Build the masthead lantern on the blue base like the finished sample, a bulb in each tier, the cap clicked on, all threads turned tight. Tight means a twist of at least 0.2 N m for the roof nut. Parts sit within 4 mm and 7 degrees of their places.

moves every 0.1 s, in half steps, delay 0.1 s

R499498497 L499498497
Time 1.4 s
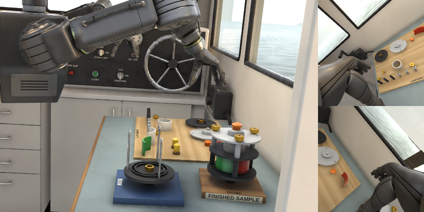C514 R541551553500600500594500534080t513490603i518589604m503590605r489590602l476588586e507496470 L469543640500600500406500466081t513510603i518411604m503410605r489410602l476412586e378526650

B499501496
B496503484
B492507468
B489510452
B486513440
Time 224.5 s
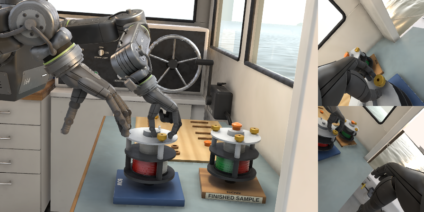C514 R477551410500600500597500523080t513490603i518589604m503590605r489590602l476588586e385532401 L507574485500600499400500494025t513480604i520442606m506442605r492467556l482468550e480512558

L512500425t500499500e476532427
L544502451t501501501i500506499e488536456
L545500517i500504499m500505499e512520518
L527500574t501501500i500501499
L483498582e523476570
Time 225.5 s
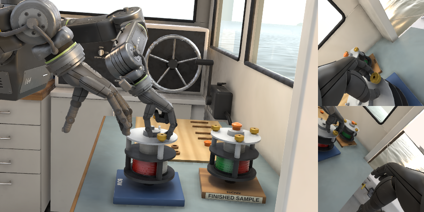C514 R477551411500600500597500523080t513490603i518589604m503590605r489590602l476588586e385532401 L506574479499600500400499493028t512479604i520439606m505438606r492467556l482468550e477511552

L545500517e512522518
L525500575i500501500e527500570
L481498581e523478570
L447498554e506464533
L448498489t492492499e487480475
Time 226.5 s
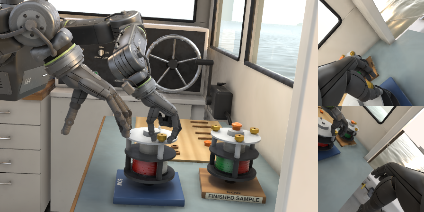C514 R477552409500600501597500523080t513490603i518589604m503590605r489590602l476588586e385532401 L509575476499600500400499494025t512479604i520442605m505441605r492467556l482468550e477513550

L481498581e522478566
L448498552e506466533
L448498489t491493499e486482470
L469500433t497497499
L512500425t500499500e476532427
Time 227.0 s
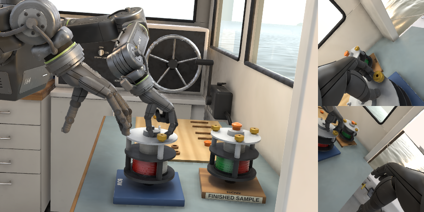C514 R477551411500600500597500523080t513490603i518589604m503590605r489590602l476588586e385532401 L506574483500600500400500493027t512479604i520437606m505442605r492467556l482468550e478510555

L544500451t501500500e489540459
L545500517i500504499e512522518
L526500574i500501500
L483498582e523480568
L448498552e507468535
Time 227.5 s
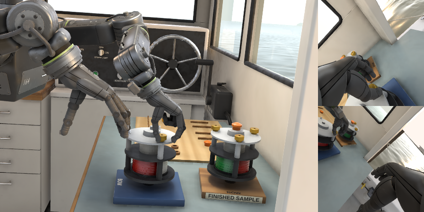C514 R477551409500600501597500523080t513490603i518589604m503590605r489590602l476588586e385532401 L511575481499600500400499494028t520483605i520443605m505442605r492467556l482468550e479514553

L448498489t492493499e486478472
L468500432e471502425
L513500423t499499500e475530425
L544500451e489540459
L545500517t501500500e512522518
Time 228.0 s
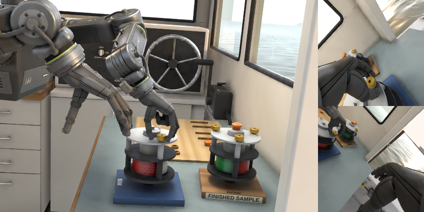C514 R477551410500600500597500523080t513490603i518589604m503590605r489590602l476588586e385532401 L507575478499600500400499494027t512479604i520441606m505438606r492467556l482468550e477512552

L526500574
L483498582e523478570
L448498552e506466533
L448498489t492493499e486478472
L468500432e471506423
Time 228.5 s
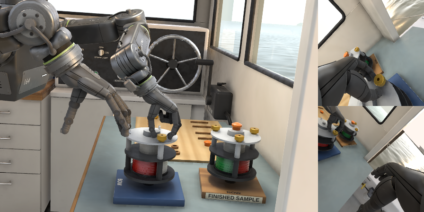C514 R477551410500600500597500523080t513490603i518589604m503590605r489590602l476588586e385532401 L507575486500600499400500494026t514481605i520442606m505442605r492467556l482468550e480512558

L513500423t499499500e476534427
L544502451e489540454
L545500517i500504499
L525500575i500501499
L483498582e523480568
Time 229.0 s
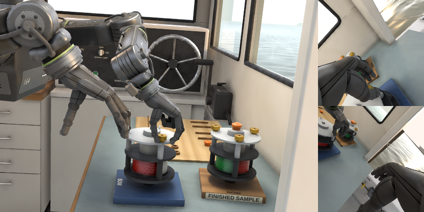C514 R477552409500600501597500523080t513490603i518589604m503590605r489590602l476588586e385532401 L511575477499600501400499494024t512479604i520443605m505442605r492467556l482468550e477514550

L448498552i500499500e506466533
L448498489t492493499e486478472
L468500432t498497499
L515498424t500499500e476532427
L544500451t501500500e489540459
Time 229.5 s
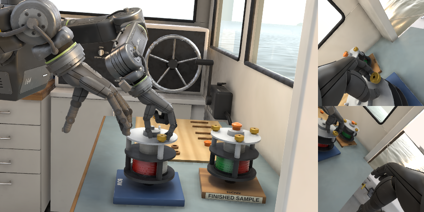C514 R477551411500600500597500523080t513490603i518589604m503590605r489590602l476588586e385532401 L506575479499600500400499493028t512479604i520439605m505438606r492467556l482468550e477512552

L545500517i500504500e512522518
L526500574i500501500e526498567
L483498582e522478566
L448498552e507468535
L448498489t492493499e486478472
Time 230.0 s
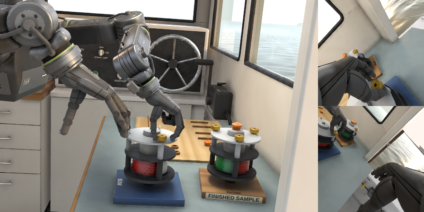C514 R477551410500600501597500523080t513490603i518589604m503590605r489590602l476588586e385532401 L510575484500600500400500494029t517484605i520442605m505442605r492467556l482468550e480513556

L466500436e472500427
L495500444t499499500e482516445
L512502481
L515500511t501500500i500506499
Li500502500m501507499
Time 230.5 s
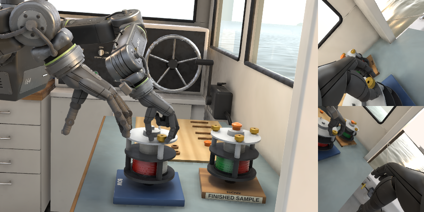C514 R477552409500600501597500523080t513490603i518589604m503590605r489590602l476588586e385532401 L507575479499600500400499494027t512479604i520442605m505438606r492467556l482468550e478512552

Li500500501m500505499
Li500499500
Lm500501499
Lm500499500
hold
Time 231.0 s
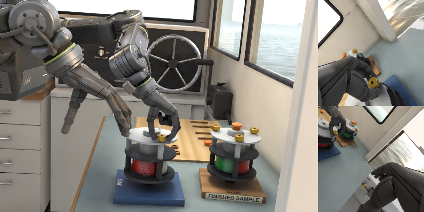C514 R477551410500600501597500523080t513490603i518589604m503590605r489590602l476588586e385532401 L508575481499600500400499494023t513479604i520442605m505443605r492467556l482468550e479512554

hold
L515496485501500498500e494520482
L530496474
L529496508
L513498553499500497500
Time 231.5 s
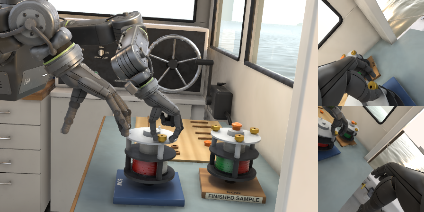C514 R477551410500600500597500523080t513490603i518589604m503590605r489590602l476588586e385532401 L510575478500600500400500494028t512483605i520442605m505443605r492467556l482468550e478514552

L474498567e517472557
L445500549t494493499e504458532
L447500491t492490499e485472474
L468500437t497496499
L514498426t500499500e476530427
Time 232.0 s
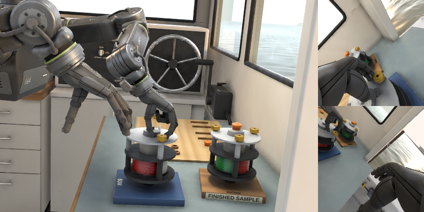C514 R477551411500600500597500523080t513490603i518589604m503590605r489590602l476588586e385532401 L506575483501600500400501494025t511478604i520437606m505443605r492467556l482468550e478510555

L546500452t501502500e491544459
L545500517i500504500e515532521
L525500575i500501500e529506571
L480498583e522474568
L447498554e506464533
